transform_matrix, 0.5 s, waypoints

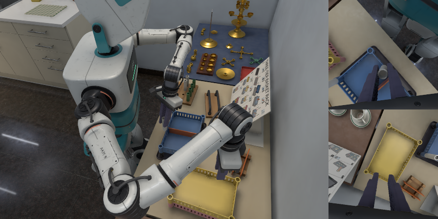R 450 -359 320, 0 0 -100, 0 100 0, 24. L 253 -44 188, -19 -15 -97, -66 75 1, 20. Base. Camera 316 -692 969, -6 68 -73, 100 3 -5
right matrix: -1.000 0.004 0.000 0.450 0.004 1.000 0.004 -0.359 0.000 0.004 -1.000 0.320; gripper: 0.024
left matrix: -0.729 -0.659 -0.186 0.253 -0.642 0.752 -0.150 -0.044 0.239 0.010 -0.971 0.188; gripper: 0.020
base: 0.000 0.000 0.000

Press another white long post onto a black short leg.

right matrix: -1.000 0.004 0.000 0.450 0.004 1.000 0.006 -0.359 0.000 0.006 -1.000 0.320
left matrix: -0.695 -0.699 -0.171 0.234 -0.678 0.716 -0.169 -0.114 0.241 -0.002 -0.971 0.184; gripper: 0.000
